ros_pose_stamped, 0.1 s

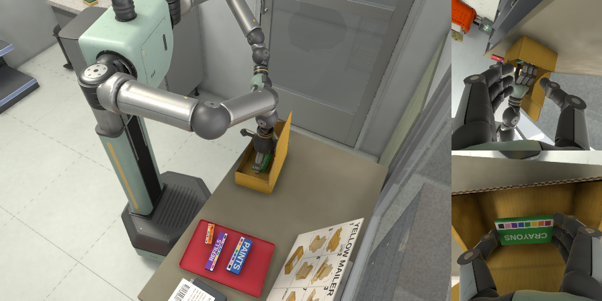R 531 -50 899, 0 1 -100, 13 99 0, 89, tips 0 -57 145, 23 50 146, 0 50 146, -23 50 146. L 478 155 970, 21 -83 -52, 92 34 -17, 45, tips 0 32 145, 23 -30 146, 0 -30 146, -23 -30 147. Base. Camera 645 -867 1934, -20 61 -77, 96 28 -3
right_pose: {position: {x: 0.5312, y: -0.0497, z: 0.8988}, orientation: {x: -0.066, y: -0.998, z: -0.002, w: 0.003}}
right_gripper: {position: 0.0891}
right_thumb: {thumb_x: 0.0000, thumb_y: -0.0566, thumb_z: 0.1447}
right_index: {index_x: 0.0230, index_y: 0.0504, index_z: 0.1462}
right_middle: {middle_x: 0.0000, middle_y: 0.0502, middle_z: 0.1463}
right_ring: {ring_x: -0.0230, ring_y: 0.0500, ring_z: 0.1465}
left_pose: {position: {x: 0.4777, y: 0.1546, z: 0.9697}, orientation: {x: 0.463, y: 0.738, z: -0.339, w: 0.354}}
left_gripper: {position: 0.0447}
left_thumb: {thumb_x: 0.0000, thumb_y: 0.0319, thumb_z: 0.1446}
left_index: {index_x: 0.0230, index_y: -0.0300, index_z: 0.1463}
left_middle: {middle_x: 0.0000, middle_y: -0.0305, middle_z: 0.1464}
left_ring: {ring_x: -0.0230, ring_y: -0.0304, ring_z: 0.1467}
base: {forward: 0.0000, left: 0.0000, turn_left: 0.000}

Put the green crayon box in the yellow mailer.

right_pose: {position: {x: 0.5313, y: -0.0502, z: 0.8692}, orientation: {x: -0.066, y: -0.998, z: -0.004, w: 0.001}}
right_gripper: {position: 0.0744}
right_thumb: {thumb_x: 0.0000, thumb_y: -0.0372, thumb_z: 0.1447}
right_index: {index_x: 0.0230, index_y: 0.0393, index_z: 0.1462}
right_middle: {middle_x: 0.0000, middle_y: 0.0402, middle_z: 0.1464}
right_ring: {ring_x: -0.0230, ring_y: 0.0384, ring_z: 0.1465}
left_pose: {position: {x: 0.4778, y: 0.1546, z: 0.9696}, orientation: {x: 0.463, y: 0.738, z: -0.340, w: 0.355}}
left_gripper: {position: 0.0443}
left_thumb: {thumb_x: 0.0000, thumb_y: 0.0314, thumb_z: 0.1448}
left_index: {index_x: 0.0230, index_y: -0.0303, index_z: 0.1464}
left_middle: {middle_x: 0.0000, middle_y: -0.0300, middle_z: 0.1464}
left_ring: {ring_x: -0.0230, ring_y: -0.0309, ring_z: 0.1466}
base: {forward: 0.0000, left: 0.0001, turn_left: 0.000}
